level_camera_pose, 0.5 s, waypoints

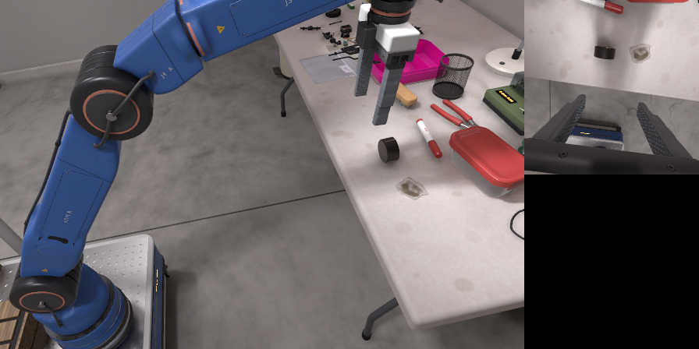R 169 428 589, -7 100 -1, 17 0 -98, 88. Camera 627, -7 72 70, 100 10 0
R542607397493600499517500402088

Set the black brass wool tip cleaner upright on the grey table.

R560624409492600498517500402088
